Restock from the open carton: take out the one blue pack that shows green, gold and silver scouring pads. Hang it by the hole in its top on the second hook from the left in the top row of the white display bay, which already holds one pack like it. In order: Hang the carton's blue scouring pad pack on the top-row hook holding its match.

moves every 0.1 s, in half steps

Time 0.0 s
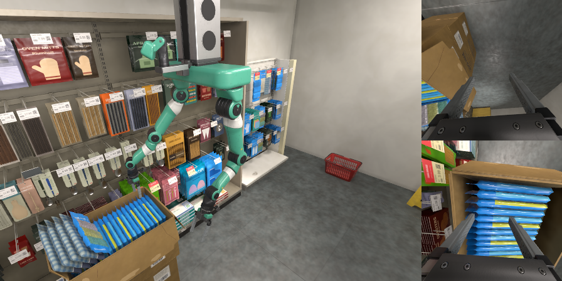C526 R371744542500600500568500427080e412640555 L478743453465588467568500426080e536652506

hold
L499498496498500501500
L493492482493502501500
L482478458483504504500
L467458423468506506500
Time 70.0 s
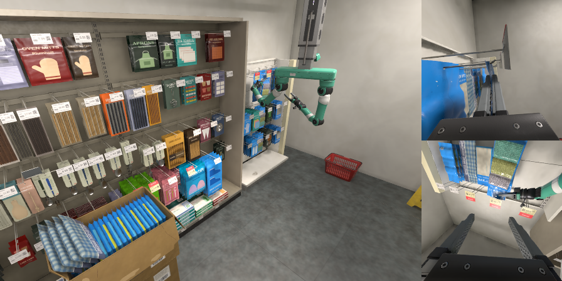C526 R713655853462464585408500460080e759698747 L666625929566469568572500430002e649678844

hold
hold
hold
hold
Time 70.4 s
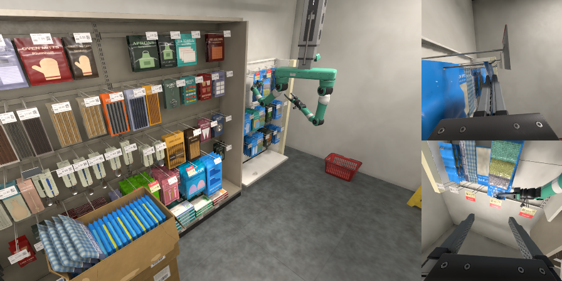C526 R713655853462464585408500460080e759698747 L666625929566469568572500430002e649678844

hold
hold
hold
hold
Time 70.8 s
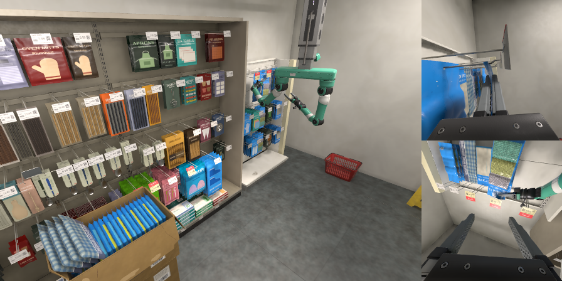C526 R713655853462464585408500460080e759698747 L666625929566469568572500430002e649678844

hold
hold
L503500497502504499500
L507498496505508496500
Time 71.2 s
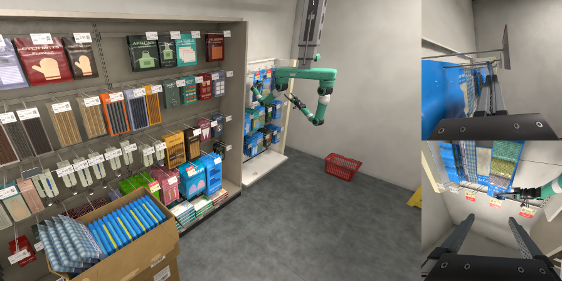C526 R713655853462464585408500460080e759698747 L666625929567469568571500430002e649678844

L510496494508510493500
L513492491508512491500
L515490487508512491500
L518488484508512491500
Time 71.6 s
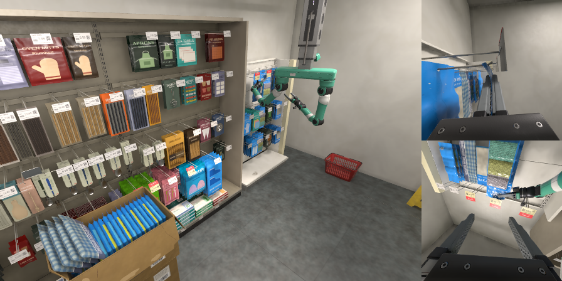C526 R713655853462464585408500460080e759698747 L668624928569463562567500425002e650678844

L520488483508512493500
L518488481506510495500
L517490483505506496500
L512494484
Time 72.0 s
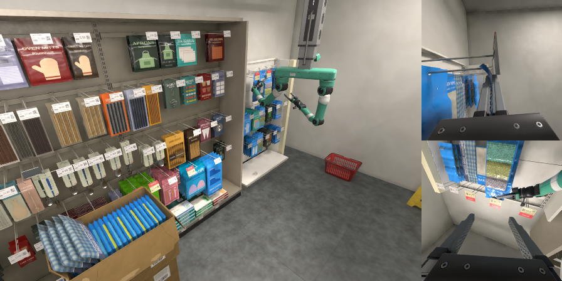C526 R713655853462464585408500460080e759698747 L671623925571459558563500422002e651679844

L508500485
L499506487
L491514489
L482518494
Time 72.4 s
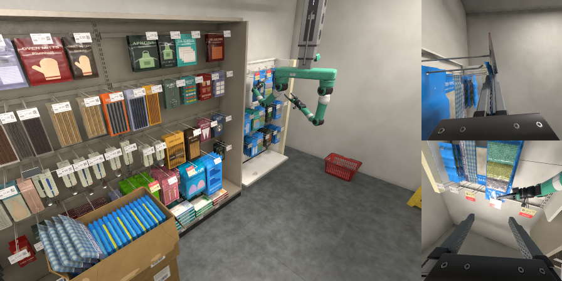C526 R713655853462464585408500460080e759698747 L671624923571459557563500422002e652680843

L480520499
L480518501
L489514502
hold
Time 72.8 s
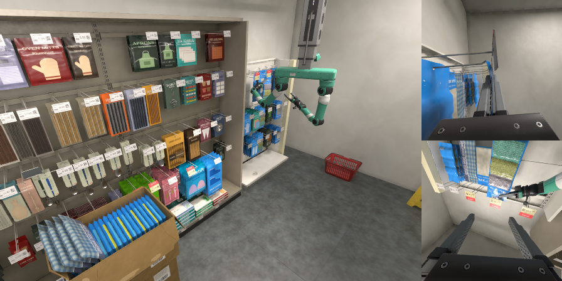C526 R713655853462464585408500460080e759698747 L668626923571459557563500422002e651680842

hold
hold
hold
hold
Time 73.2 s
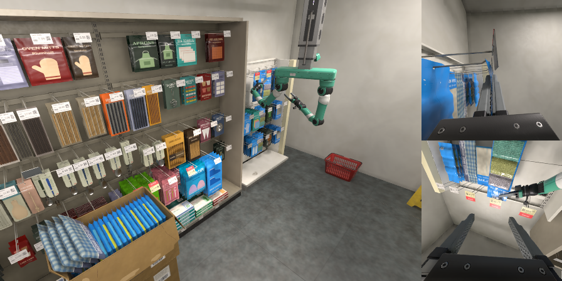C526 R713655853462464585408500460080e759698747 L668627923571459557563500422002e651680842

hold
hold
hold
hold
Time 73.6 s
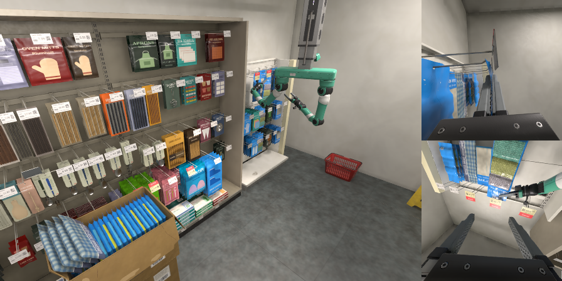C526 R713655853462464585408500460080e759698747 L668627923571459557563500422002e651680842

hold
hold
hold
hold
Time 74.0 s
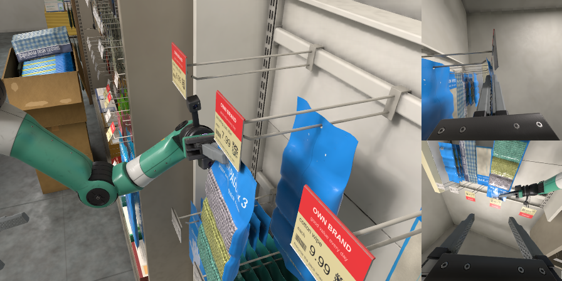C532 R430608342593464505495500600080e315651336 L512580360529459413405500469002e442633404

hold
hold
hold
hold
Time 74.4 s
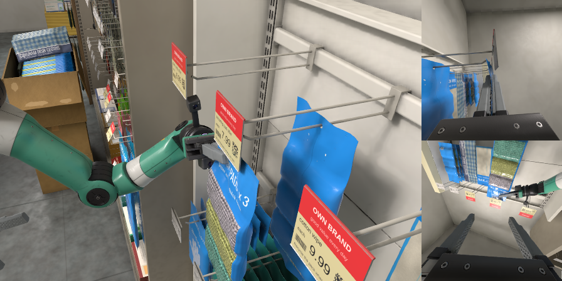C532 R430608342593464505495500600080e315651336 L512580360529459414405500468002e442633404

hold
hold
hold
hold
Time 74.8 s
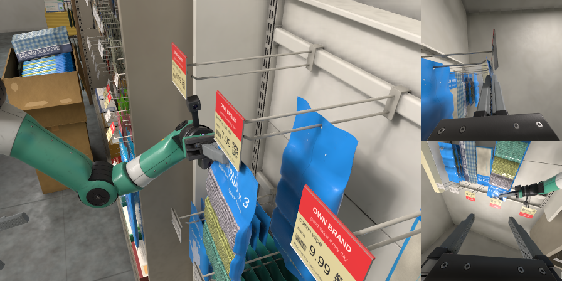C532 R430608342593464505495500600080e315651336 L512580360529459413405500469001e442633404

hold
hold
hold
hold
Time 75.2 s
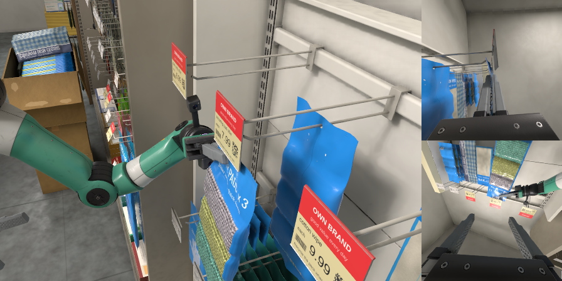C532 R430608342593464505495500600080e315651336 L512580360529459414405500469002e442633404

hold
hold
hold
hold
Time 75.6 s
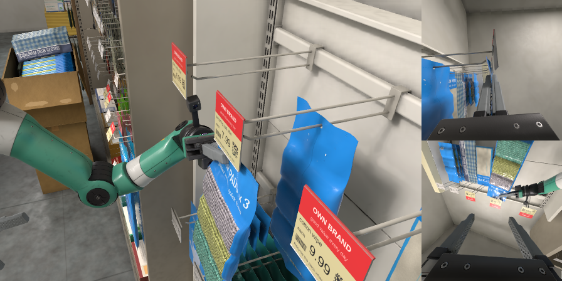C532 R430608342593464505495500600080e315651336 L512580360529459414405500469002e442633404

hold
hold
hold
hold
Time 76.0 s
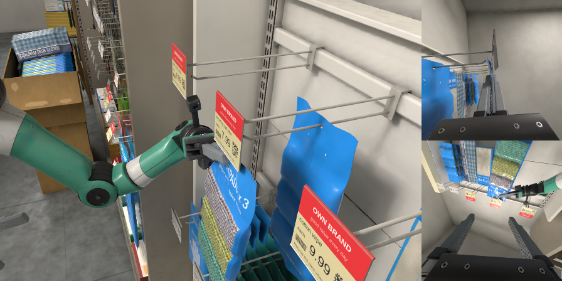C532 R430608342593464505495500600080e315651336 L512580360529459414405500469002e442633404

hold
hold
hold
hold
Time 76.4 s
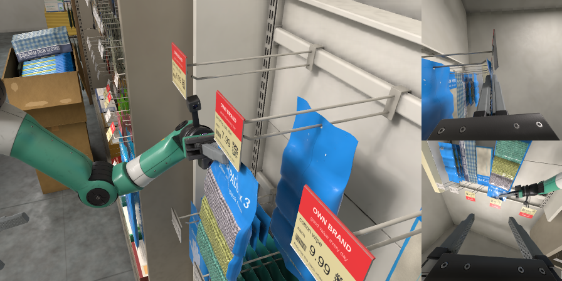C532 R430608342593464505495500600080e315651336 L512580360529459413405500469002e442633404

hold
hold
hold
hold
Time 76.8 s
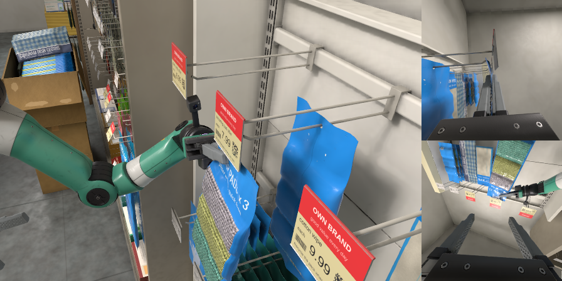C532 R430608342593464505495500600080e315651336 L512580360529459413405500469002e442633404

hold
hold
hold
hold
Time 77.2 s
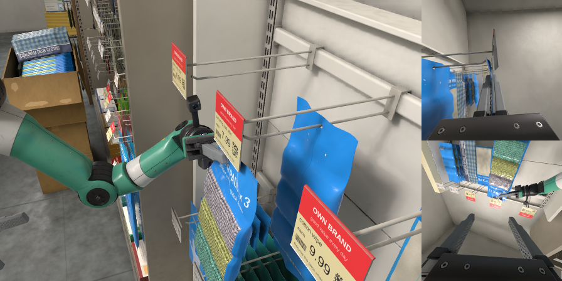C532 R430608342593464505495500600080e315651336 L512580360529459414405500469002e442633404

hold
hold
hold
hold
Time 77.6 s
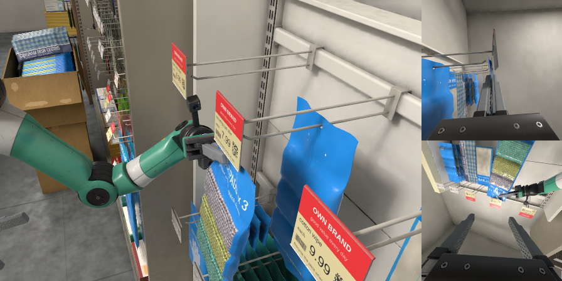C532 R430608342593464505495500600080e315651336 L512580360529459413405500469002e442633404

hold
hold
hold
hold
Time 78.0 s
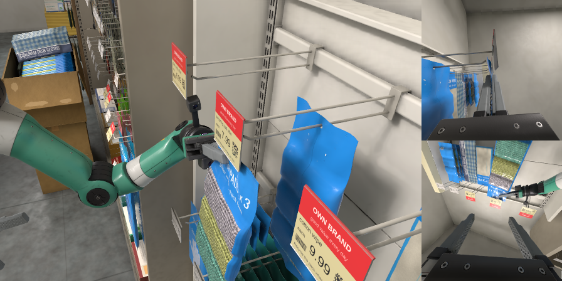C532 R430608342593464505495500600080e315651336 L512580360529459414405500468002e442633404

hold
hold
hold
hold
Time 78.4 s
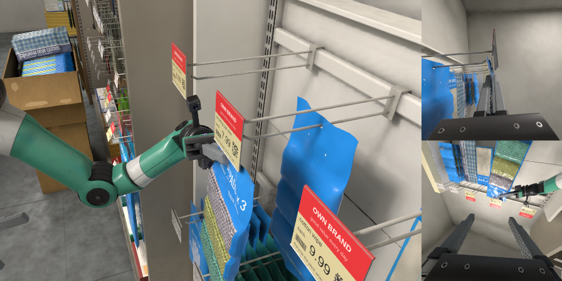C532 R430608342593464505495500600080e315651336 L512580360529459414405500469002e442633404

hold
hold
hold
hold
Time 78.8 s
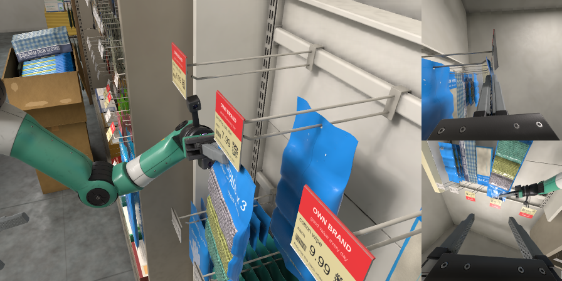C532 R430608342593464505495500600080e315651336 L512580360529459413405500469002e442633404

hold
hold
hold
hold
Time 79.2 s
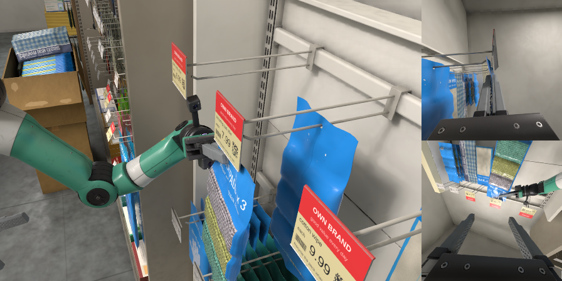C532 R430608342593464505495500600080e315651336 L512580360528459413405500469002e442633404

hold
hold
hold
hold
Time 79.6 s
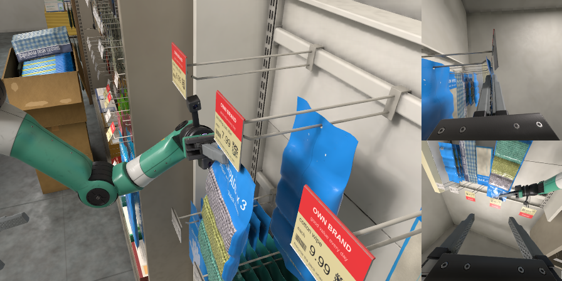C532 R430608342593464505495500600080e315651336 L512580360529459413405500469002e442633404

hold
hold
hold
hold
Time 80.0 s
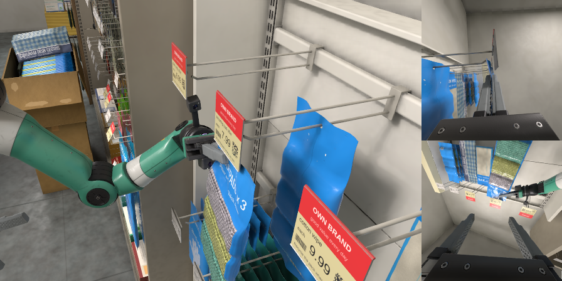C532 R430608342593464505495500600080e315651336 L512580360528459413405500469002e442633404

hold
hold
hold
hold
